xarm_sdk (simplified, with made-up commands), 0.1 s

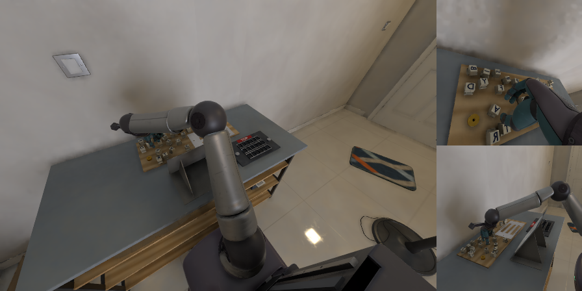R 674 113 847, 0 0 -100, 83 -57 0, 29, tips 15 25 124, 24 69 125, 6 69 125, -10 40 66, -21 39 60. Base. Head -31 44. Camera 13 112 1386, 61 -37 -70, -51 -86 0
arm.set_servo_cartesian([673.7, 113.2, 847.4, -179.8, 0.2, 55.6])
arm.set_gripper_position(260)
arm.move_thumb(15.2, 24.7, 124.5)
arm.move_index(23.6, 69.0, 125.2)
arm.move_middle(5.9, 69.1, 125.5)
arm.move_ring(-10.0, 40.3, 66.4)
arm.move_little(-21.4, 39.0, 59.8)
base.move(0.0, 0.0, 0.0)
head.move(-30.7, 44.4)

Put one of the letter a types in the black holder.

arm.set_servo_cartesian([673.3, 113.6, 835.5, -179.8, 0.3, 55.6])
arm.set_gripper_position(263)
arm.move_thumb(15.3, 24.4, 124.5)
arm.move_index(23.6, 69.2, 125.3)
arm.move_middle(5.9, 69.2, 125.5)
arm.move_ring(-10.1, 40.4, 66.6)
arm.move_little(-21.1, 39.8, 59.3)
base.move(-0.1, 0.0, 0.0)
